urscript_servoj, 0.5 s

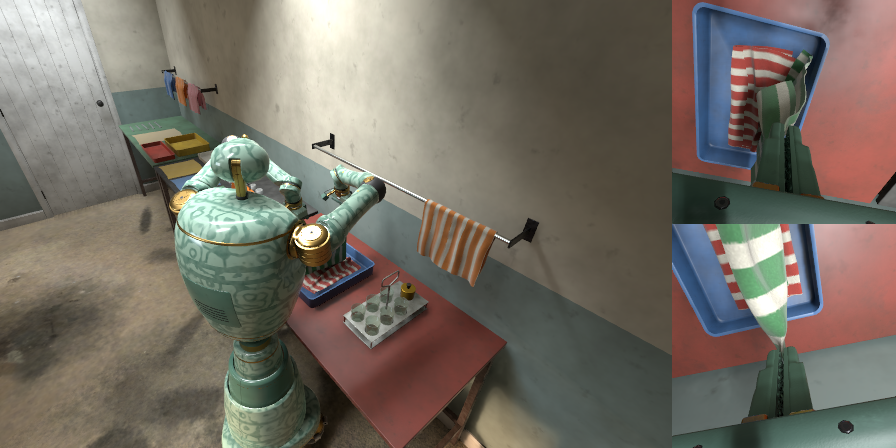R joints 108 18 -114 76 -106 88 -125, 563 -123 267, 12 -7 -99, 44 90 -1, 2. L joints 118 10 -109 117 -105 78 56, 345 -10 285, 12 -5 -99, 43 90 1, 2. Torso joints 401. Base. Camera -661 -631 1084, 76 34 -55, 42 -91 2
servoj([1.8826, 0.3198, -1.9871, 1.3314, -1.8571, 1.5323, -2.1775]) # right
rq_move(250) # right
servoj([2.0516, 0.1797, -1.9030, 2.0451, -1.8373, 1.3568, 0.9723]) # left
rq_move(249) # left
set_torso([0.401])
set_base([0.000, 0.000, 0.0000])

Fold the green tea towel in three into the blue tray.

servoj([1.8586, 0.4099, -2.0093, 1.4381, -1.8942, 1.4762, -2.1265]) # right
rq_move(242) # right
servoj([1.9883, 0.0761, -1.9212, 2.0098, -1.9011, 1.3299, 1.0737]) # left
rq_move(255) # left
set_base([0.000, 0.000, 0.0005])
